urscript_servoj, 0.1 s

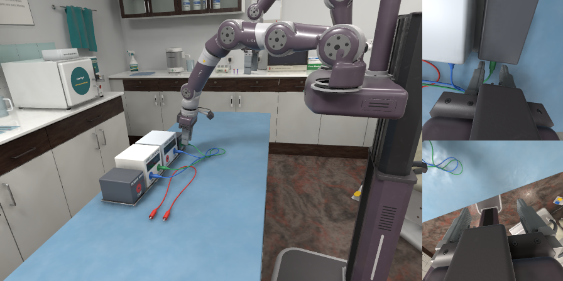R joints -8 7 15 115 -1 39 9, 395 -144 332, 6 0 -100, 0 -100 0, 94. L joints -10 82 -11 71 5 24 15, 613 80 64, 21 -8 -97, 14 -98 11, 32. Torso joints 876. Base. Camera 86 1001 482, 38 -85 -37, -92 -39 -4
servoj([-0.1429, 0.1297, 0.2548, 2.0109, -0.0189, 0.6835, 0.1563]) # right
rq_move(0) # right
servoj([-0.1808, 1.4368, -0.1859, 1.2398, 0.0897, 0.4226, 0.2532]) # left
rq_move(170) # left
set_torso([0.876])
set_base([0.000, 0.000, 0.0000])

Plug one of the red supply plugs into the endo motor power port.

servoj([-0.1891, 1.3688, -0.1740, 1.3203, 0.0438, 0.4030, 0.3524]) # left
